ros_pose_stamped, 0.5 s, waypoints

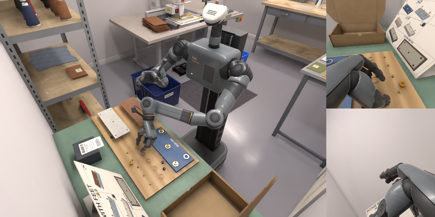R 517 -4 359, 40 92 4, 85 -39 37, 96, tips 17 -13 122, 29 106 123, 6 107 125, -18 107 121. L 668 66 77, 60 -9 -79, -3 -100 9, 18, tips 17 -23 124, 26 -70 125, 6 -44 75, -13 -41 66. Base. Camera 997 610 884, -50 -56 -66, -74 67 -1
right_pose: {position: {x: 0.5171, y: -0.0039, z: 0.3590}, orientation: {x: -0.499, y: -0.481, z: -0.667, w: 0.276}}
right_gripper: {position: 0.0960}
right_thumb: {thumb_x: 0.0168, thumb_y: -0.0127, thumb_z: 0.1219}
right_index: {index_x: 0.0291, index_y: 0.1060, index_z: 0.1235}
right_middle: {middle_x: 0.0056, middle_y: 0.1070, middle_z: 0.1246}
right_ring: {ring_x: -0.0180, ring_y: 0.1068, ring_z: 0.1211}
left_pose: {position: {x: 0.6684, y: 0.0655, z: 0.0768}, orientation: {x: 0.947, y: -0.001, z: 0.318, w: 0.048}}
left_gripper: {position: 0.0178}
left_thumb: {thumb_x: 0.0168, thumb_y: -0.0228, thumb_z: 0.1238}
left_index: {index_x: 0.0256, index_y: -0.0700, index_z: 0.1250}
left_middle: {middle_x: 0.0056, middle_y: -0.0441, middle_z: 0.0747}
left_ring: {ring_x: -0.0132, ring_y: -0.0407, ring_z: 0.0664}
base: {forward: 0.0000, left: 0.0000, turn_left: 0.000}

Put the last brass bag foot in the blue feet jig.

right_pose: {position: {x: 0.5169, y: -0.0039, z: 0.3589}, orientation: {x: -0.498, y: -0.481, z: -0.666, w: 0.276}}
left_pose: {position: {x: 0.7117, y: 0.0733, z: 0.0505}, orientation: {x: 0.939, y: 0.065, z: 0.335, w: 0.034}}
left_gripper: {position: 0.0183}
left_thumb: {thumb_x: 0.0162, thumb_y: -0.0224, thumb_z: 0.1232}
left_index: {index_x: 0.0253, index_y: -0.0700, index_z: 0.1244}
left_middle: {middle_x: 0.0056, middle_y: -0.0440, middle_z: 0.0741}
left_ring: {ring_x: -0.0132, ring_y: -0.0407, ring_z: 0.0665}
